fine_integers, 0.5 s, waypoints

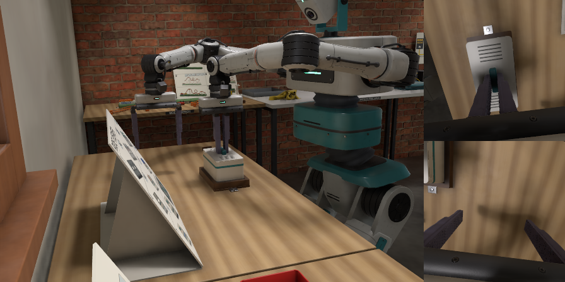R 578 -240 111, 1 0 -100, 98 -18 1, 128. L 424 -77 102, 0 0 -100, 98 -18 0, 13. Base. Camera 965 995 416, -42 -88 -23, -90 44 -4
57812,-23983,11065,24126,20056,60,12800,42414,-7701,10177,24116,20100,26,1275,0,0,0

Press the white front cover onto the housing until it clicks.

57981,-24060,10914,24096,20215,61,12800,42396,-7613,9023,24160,20121,-39,18,-63,-14,-6
